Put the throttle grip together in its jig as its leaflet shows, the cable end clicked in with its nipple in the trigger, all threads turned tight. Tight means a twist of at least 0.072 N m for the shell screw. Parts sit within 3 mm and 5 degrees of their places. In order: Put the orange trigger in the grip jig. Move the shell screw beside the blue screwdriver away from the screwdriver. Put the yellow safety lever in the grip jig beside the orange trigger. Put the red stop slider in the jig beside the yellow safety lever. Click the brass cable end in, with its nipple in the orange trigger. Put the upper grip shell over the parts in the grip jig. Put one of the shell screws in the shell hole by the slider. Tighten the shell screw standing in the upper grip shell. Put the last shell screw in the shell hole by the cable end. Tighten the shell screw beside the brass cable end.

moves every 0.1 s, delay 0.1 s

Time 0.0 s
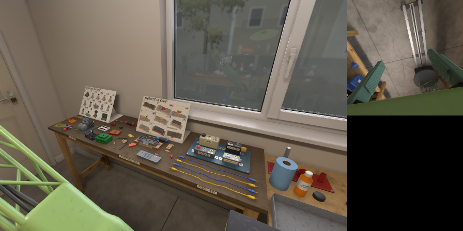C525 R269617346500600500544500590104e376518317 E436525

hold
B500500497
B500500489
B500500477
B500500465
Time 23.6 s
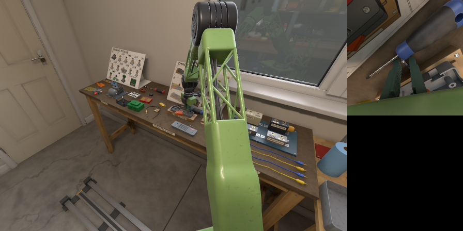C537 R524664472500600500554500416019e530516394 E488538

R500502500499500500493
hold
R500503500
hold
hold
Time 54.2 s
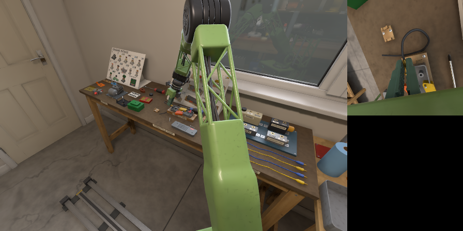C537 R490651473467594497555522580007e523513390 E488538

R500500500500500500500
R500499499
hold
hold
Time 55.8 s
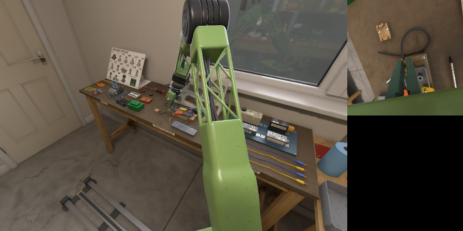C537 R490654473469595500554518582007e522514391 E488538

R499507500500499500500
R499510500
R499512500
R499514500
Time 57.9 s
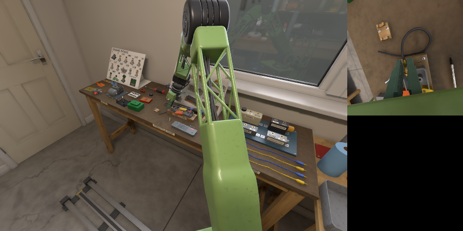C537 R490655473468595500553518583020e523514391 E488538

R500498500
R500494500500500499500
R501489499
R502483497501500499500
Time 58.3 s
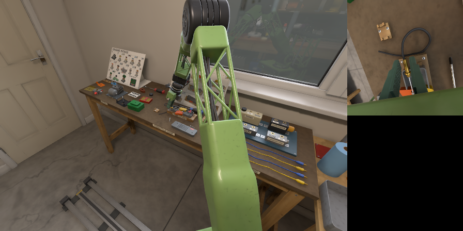C537 R490653473469595500553517583020e523512389 E488538

R506481490502500498540
R513483476502501495540
R520487463502501492540
R525491453501502489540
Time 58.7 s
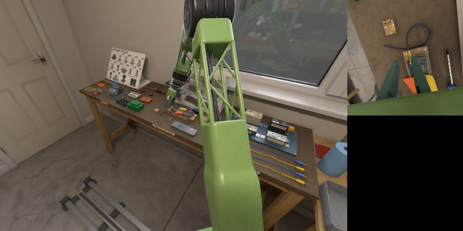C537 R495646465474596503554512583039e524503379 E488538

R528498447500502488528
R529508446499501489500
R528516447498500490500
R526521449497500490500
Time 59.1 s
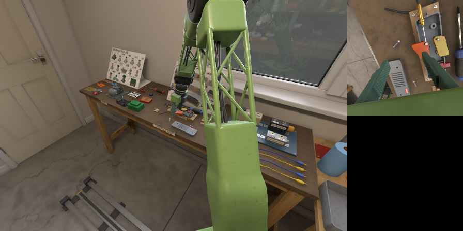C537 R506647443489599504557503582074e525494367 E488538

R522521455497500492500
R516517468498500494500
R510510481498500496500
R504505492
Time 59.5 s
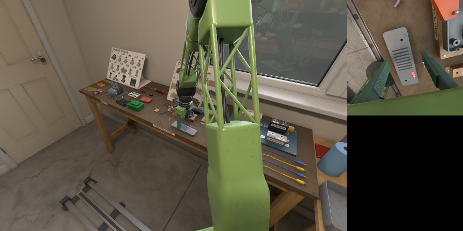C537 R514654426499600501557500582074e525493365 E488538

R502502498
hold
hold
R500503500
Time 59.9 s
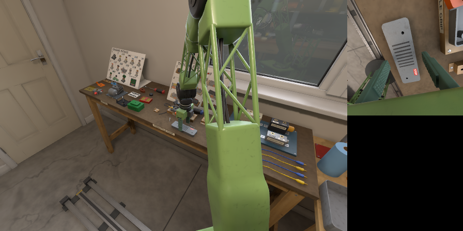C537 R515655425500600500557500582074e525493366 E488538

R500506500
R500510500
R500513499
R500512499
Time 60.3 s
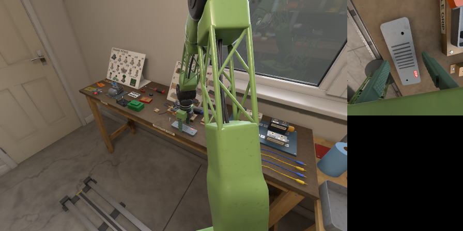C537 R515658425500600500557500582074e524495369 E488538

R500508500
R501504500
hold
hold
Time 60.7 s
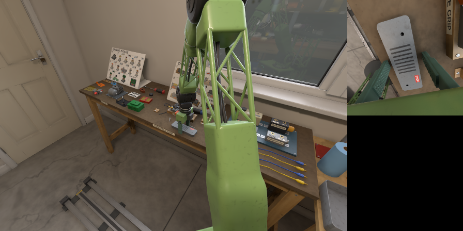C537 R515661425500600500557500582074e524496370 E488538

R500499500500500500468
hold
hold
hold
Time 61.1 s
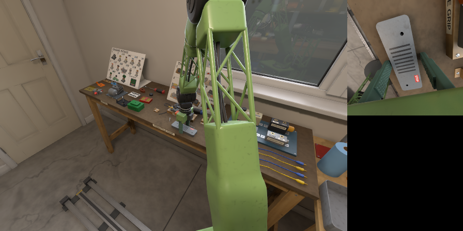C537 R515661425500600500557500582054e524496370 E488538

hold
hold
hold
hold
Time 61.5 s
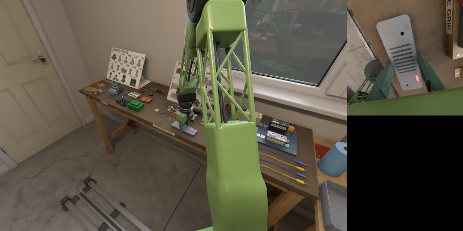C537 R515661425500600500557500582051e524496370 E488538

hold
R500497500501500500500
R499492501
R499485506502500500500
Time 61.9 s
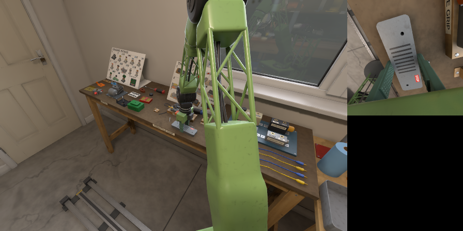C537 R515659425500600501557499582051e524495369 E488538

R499480515503499501500
R499476527503499501500
R498475538502499500500
R498480545
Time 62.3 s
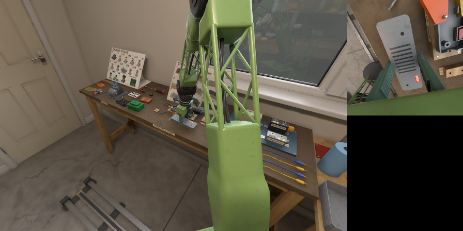C537 R515651434499600504556497582051e525493366 E488538

R498487548500499500500
R498497549498498500500
R497504546497498500500
R497506535498499500500
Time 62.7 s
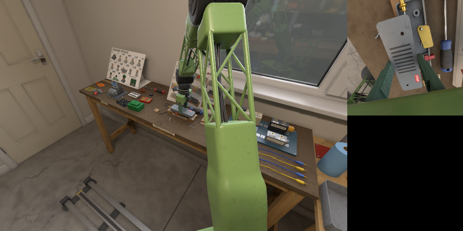C537 R514647456500600501554499584051e525501376 E488538

R498504522499500500500
R499502510
hold
R500499500
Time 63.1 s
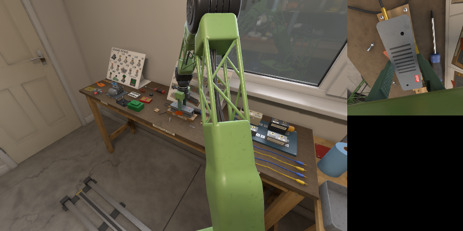C537 R513649462500600500554500584051e525504380 E488538

hold
hold
R501501499500499499500
R501502499501499499500
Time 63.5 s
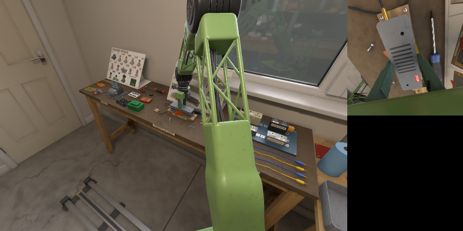C537 R514649462500600500554500584051e525504381 E488538

R501504500
R501505500
R500506500
R500505500
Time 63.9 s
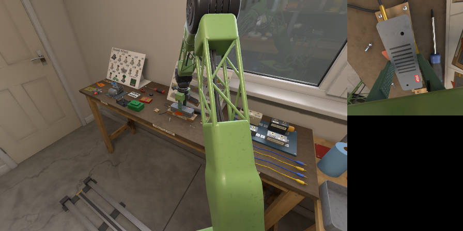C537 R514651462501600501554499584051e525505381 E488538

hold
R500502500
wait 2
R500500500
hold
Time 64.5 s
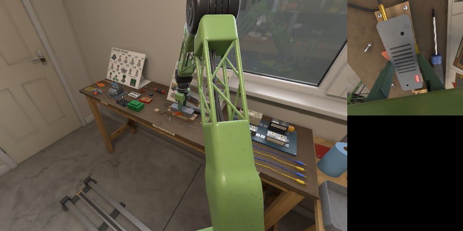C537 R514651462500600501553499585051e525505382 E488538

hold
hold
R500500500500500500511
hold
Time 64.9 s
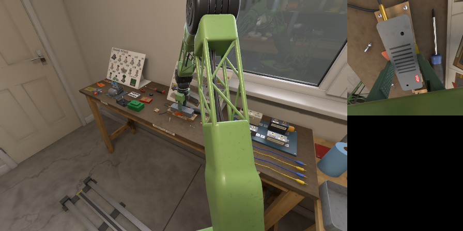C537 R514651462500600501553499584053e525505381 E488538

hold
hold
R500499500
R500497501
R500492500501500500500
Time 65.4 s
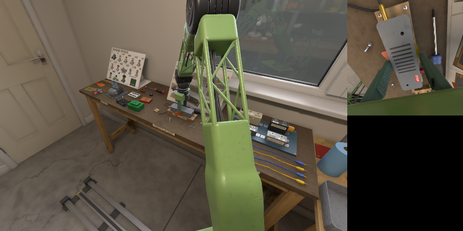C537 R514651462501600501553499584062e525505381 E488538

R501485498502500500500
R503478492503500499500
R508474482503499497500
R512477471502497495500
